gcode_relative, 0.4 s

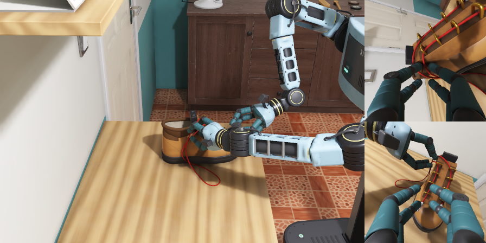R 498 8 114, 90 22 -38, 33 -91 24, 16, tips 18 -16 131, 19 16 131, -19 16 131, -19 -16 131. L 641 47 135, 47 -82 -32, -28 21 -94, 11, tips 19 14 131, 19 -14 131, -19 -14 131, -19 14 131. Base. Camera 798 1208 875, -8 -85 -51, -100 10 0

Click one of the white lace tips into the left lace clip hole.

T2 G91 G1 X0.0 Y0.0 Z0.0 A0.0 B0.0 C0.0 S0.0
T2 M100 (thumb) 0.0 -6.5 0.1
T2 M100 (index) 0.0 6.2 -0.1
T2 M100 (middle) 0.0 7.3 0.0
T2 M100 (ring) 0.0 -6.1 0.1
